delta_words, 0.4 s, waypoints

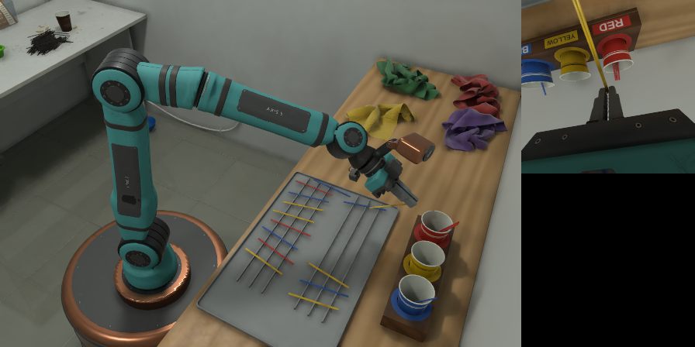R 375 805 792, 74 55 -39, 46 0 89, 5. Camera 977, 0 67 74, 100 0 0

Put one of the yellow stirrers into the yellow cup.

R right 19 up 47 near 52 tipnear 10 cw 7 tipright 16 open 2
